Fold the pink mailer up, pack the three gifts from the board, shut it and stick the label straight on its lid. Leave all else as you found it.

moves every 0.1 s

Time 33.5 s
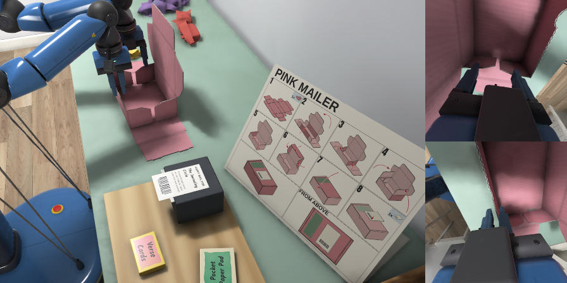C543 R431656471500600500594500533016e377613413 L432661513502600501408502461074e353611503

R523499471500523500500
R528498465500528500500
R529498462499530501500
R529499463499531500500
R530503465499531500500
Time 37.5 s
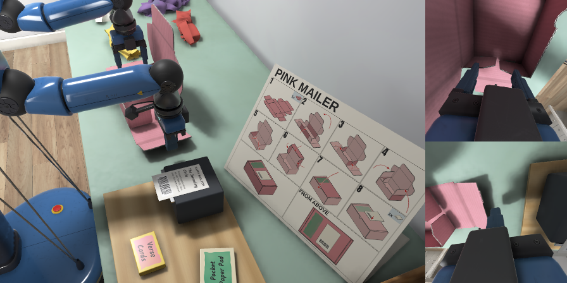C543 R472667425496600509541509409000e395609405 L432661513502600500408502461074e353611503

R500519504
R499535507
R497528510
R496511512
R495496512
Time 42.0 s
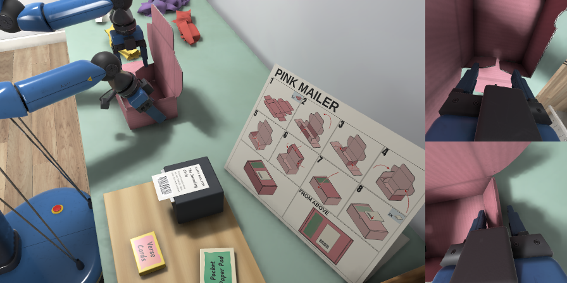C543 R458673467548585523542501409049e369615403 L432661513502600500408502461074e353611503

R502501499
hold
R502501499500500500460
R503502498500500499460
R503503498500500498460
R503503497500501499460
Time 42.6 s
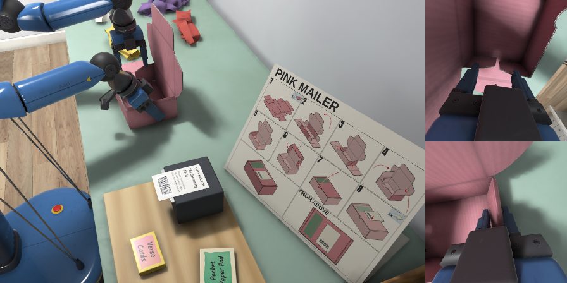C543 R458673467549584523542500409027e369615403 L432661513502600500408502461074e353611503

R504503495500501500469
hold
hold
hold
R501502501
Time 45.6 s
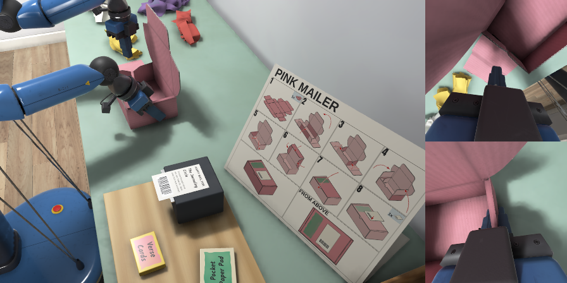C543 R460674466552582524542500409013e367615402 L427655524501600501447501415000e350611505

L488506525500467500500
L486511528501468500500
L485517530501468500500
L483521532502467501500
L483523533502468501500
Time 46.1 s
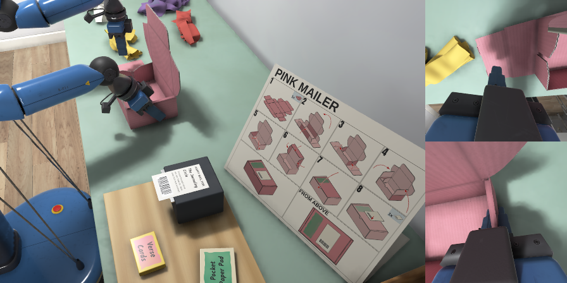C543 R460673466552582524542500409013e368615402 L418663540499600502508502400000e346612508

L484524531502470500500
L485525528502473500500
L490525518501482500500
L496524508501492500500
L499518502501497500500
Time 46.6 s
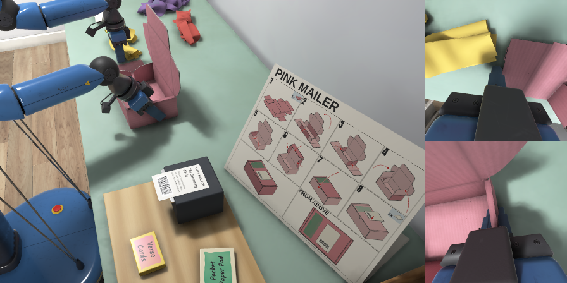C543 R460674466552582524542500409013e368615402 L413677550498600504541504409000e344612510

L500510500
L501504499
L501504497
L502504495
L503504493
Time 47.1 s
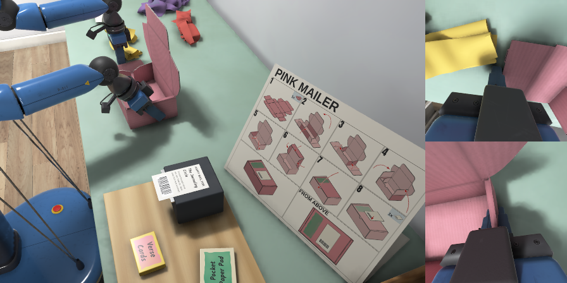C543 R459673466552582524542500409013e368615402 L413678550498600505542505410000e344612510

L503503493
L503501493
R501501499 L502495494
L502488495
L502482494
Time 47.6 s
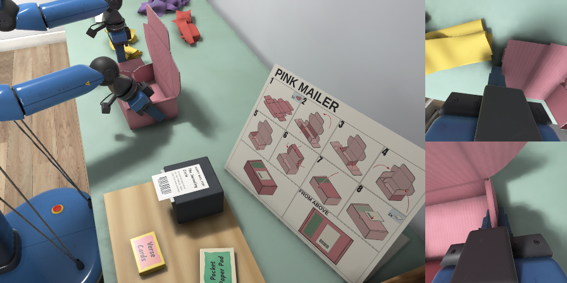C543 R460674466552582524542500409013e367615402 L414674548497600505542505409000e344613509

L503479491
L505479488
L507481484
L508484482
L509487481
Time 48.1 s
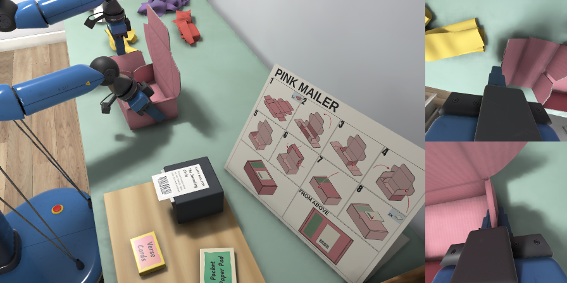C543 R460674465551583524542500409013e368615402 L416664542497600505542506410000e345612508

L509491480
L508494484498501499500
L498497505495501498500
L488499526492500497500
L484511533492500496500
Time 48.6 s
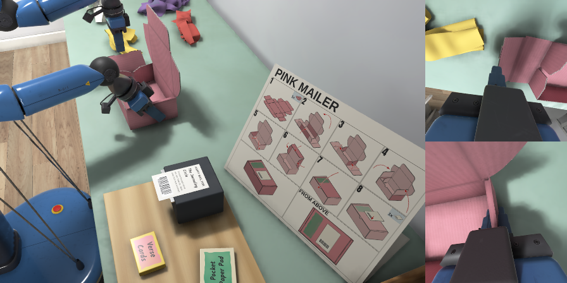C543 R460674466552582524542500409013e368615402 L415662545501600497542497409000e345612509

L486521529494500497500
L492517516496500498500
L499505505
hold
hold
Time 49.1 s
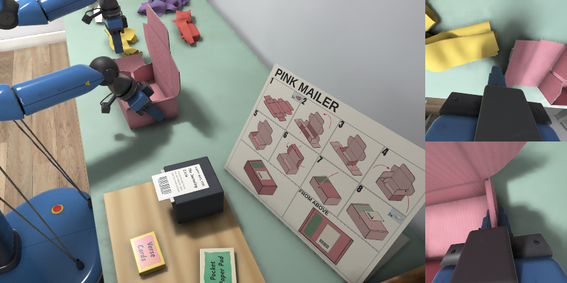C543 R460674466552582524542500409013e367615402 L412667551504600492542491410000e344612512

hold
hold
L501519498
L502534496
L503527492
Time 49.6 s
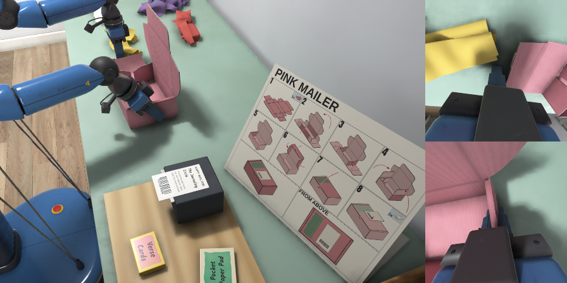C543 R460674466552582524542500409013e367615402 L413676550503600492542491410000e344612512

L505510489
L505495489
L504483490
L507471483498500499500
L511461476496500499500
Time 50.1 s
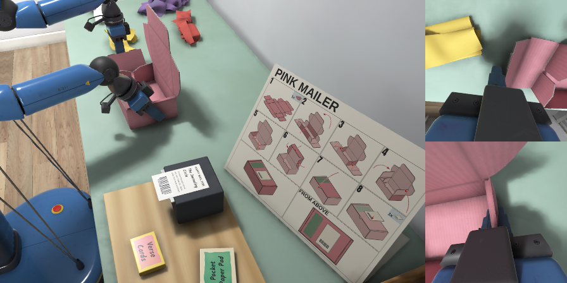C543 R460674466552582524542500409013e368615402 L416668542504599491542490410000e343613510

L516459468495500498500
L521463462495501498500
L521472460495501498500
L521479460495500498500
L521489460494500498500
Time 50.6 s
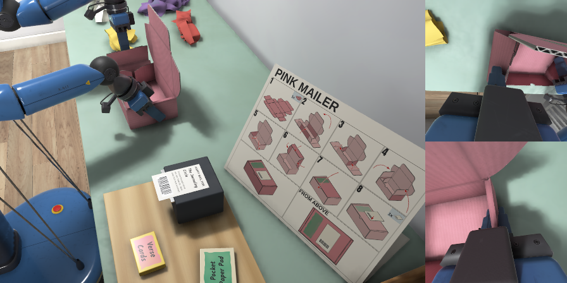C543 R460674466552582523541500409013e368615402 L427652522508598482541481411000e348612508

L520496462495500498500
L512500477497500498500
L504500492
hold
hold
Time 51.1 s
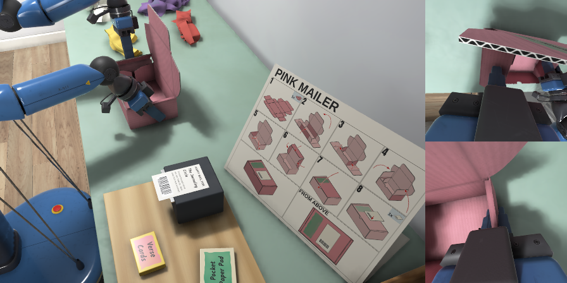C543 R460674466552582523541500409013e368615402 L431651513510597479540477411000e350611506

L500504503495499498540
L500507504491499496540
L500508503490500495540
L500507500490500495540
L500506499490500496540
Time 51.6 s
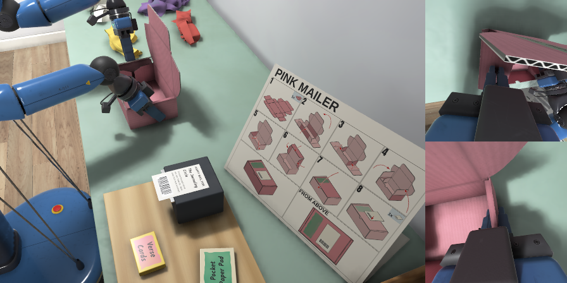C543 R460674466551582524541500409013e368615402 L431654514517591463538459417015e347612508

L500505499492500497540
L501503500496500498500
L501501500
L500500500500500500500
L500500500
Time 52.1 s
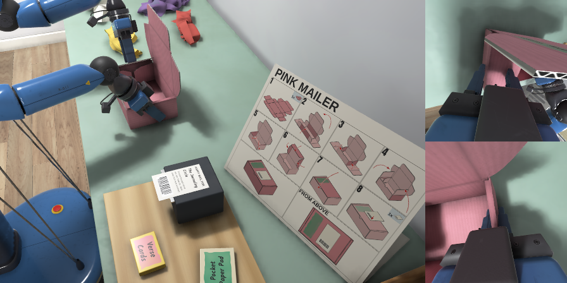C543 R460674466552582524542500409013e368615402 L431655514519589458537454419047e346612508

hold
hold
L500506501498500499500
L500510501497500498500
L503510496502498497500
L507508491510496497500
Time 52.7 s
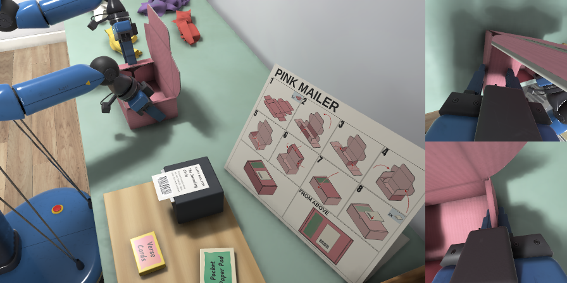C543 R460674466551582524542500409013e368615402 L431658514522588457536452420048e345612508

L508507490515496498500
L508508492517496497500
L507511496517496495500
L506514499517496493500
L505516501518497494500
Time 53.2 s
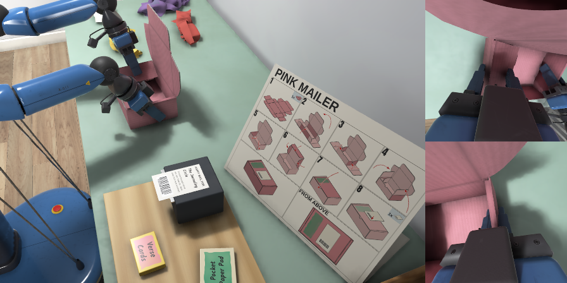C543 R460674466551582524542500409013e368615402 L435664510531594488540475412048e339614502

L504518502518498496500
L502518504518498497500
L501516507518499496500
L501512509514499491500
L501508510509499487500
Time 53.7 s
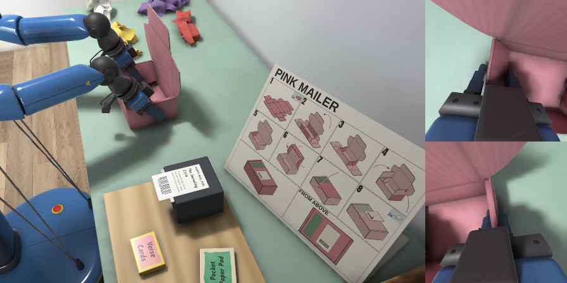C543 R460674466551582524542500409013e368615402 L437672513540589519542501409048e333615500

L500503507504500491500
L500500503
L500500501500500499500
hold
L500501501
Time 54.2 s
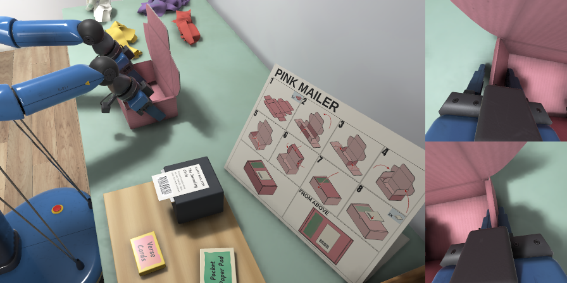C543 R460673466552582524542500409013e367615402 L437673515548585522542500409048e329615500

L500501501500500500460
L500501502501500499460
L499502503501500498460
hold
L499503504500500499461
